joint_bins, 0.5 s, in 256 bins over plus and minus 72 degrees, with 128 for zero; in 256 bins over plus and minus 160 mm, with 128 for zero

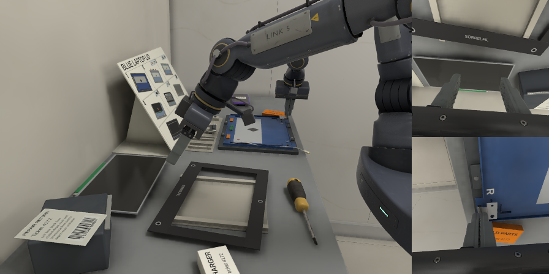R joints -29 20 -66 120 -29 32 84, 324 -448 53, -1 -34 -94, 100 -5 0, 1. L joints -9 43 13 80 -51 43 42, 643 88 119, 50 -3 -87, 5 100 -1, 60. Torso joints 435. Base. Camera 528 688 396, 8 -92 -37, -100 -9 1

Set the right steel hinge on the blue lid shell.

129 129 129 128 129 127 128 0 128 128 128 128 128 128 128 138 128 128 128 128
